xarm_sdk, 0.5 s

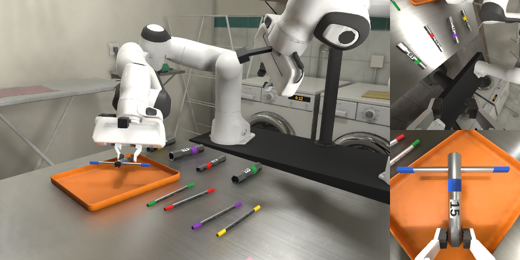R 737 -235 888, 49 34 -80, 60 -80 3, 21. L 519 53 1108, -23 -56 -80, -47 -65 59, 36. Camera 1345 492 1244, -75 -60 -29, -63 78 1
right.set_servo_cartesian([737.0, -235.3, 887.9, 178.1, -36.4, 37.9])
right.set_gripper_position(221)
left.set_servo_cartesian([519.3, 53.5, 1108.2, 143.3, -6.5, -31.2])
left.set_gripper_position(382)

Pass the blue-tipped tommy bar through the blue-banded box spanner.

right.set_servo_cartesian([735.9, -234.3, 876.3, 177.9, -21.3, 38.0])
right.set_gripper_position(11)
